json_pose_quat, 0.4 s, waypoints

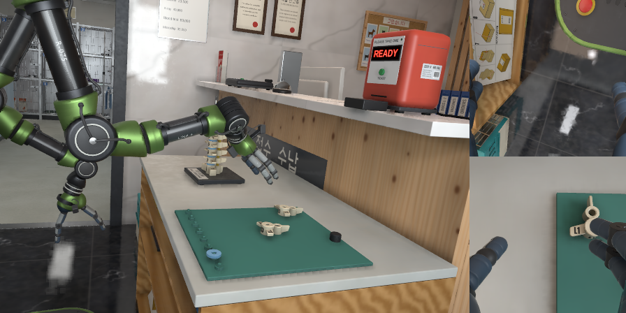R 666 -117 848, 65 -3 -76, 4 -100 7, 83, tips 0 -50 146, 12 49 147, -12 49 146. L 165 226 548, 24 2 -97, -97 -7 -24, 126, tips 0 75 145, 12 -74 147, -12 -74 147. Base. Camera 172 -1076 1118, 38 90 -21, 93 -36 9
{"right": {"position": [0.666, -0.117, 0.848], "rotation": [0.026, 0.937, 0.031, 0.348], "gripper": 0.083, "thumb": [0.000, -0.050, 0.146], "index": [0.012, 0.049, 0.147], "middle": [-0.012, 0.049, 0.146]}, "left": {"position": [0.165, 0.226, 0.548], "rotation": [0.090, -0.728, 0.675, -0.084], "gripper": 0.126, "thumb": [0.000, 0.075, 0.145], "index": [0.012, -0.074, 0.147], "middle": [-0.012, -0.074, 0.147]}, "base": [0.000, 0.000, 0.000]}

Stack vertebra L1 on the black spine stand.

{"right": {"position": [0.697, -0.196, 0.811], "rotation": [0.035, 0.924, 0.037, 0.380], "thumb": [0.000, -0.051, 0.146], "index": [0.012, 0.050, 0.147]}, "left": {"rotation": [0.090, -0.727, 0.675, -0.083]}}
